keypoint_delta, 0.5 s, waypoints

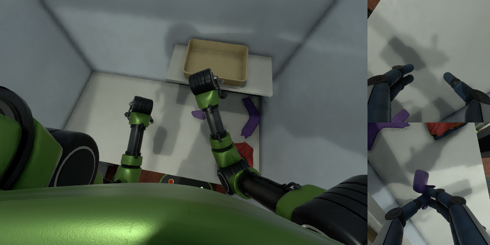R 98 660 391, 0 100 0, -51 0 -86, 0, tips 0 -8 145, 12 3 147, -12 3 146. L -204 795 376, 0 100 0, -52 0 85, 56, tips 0 37 146, 12 -36 147, -12 -36 147. Base. Camera 967, 0 92 39, 100 0 0

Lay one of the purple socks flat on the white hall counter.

R483590464504500504499501497t500528483i500477486m500479487 L500500500502500496498500504t500501500i500500500m500500500 B500500500
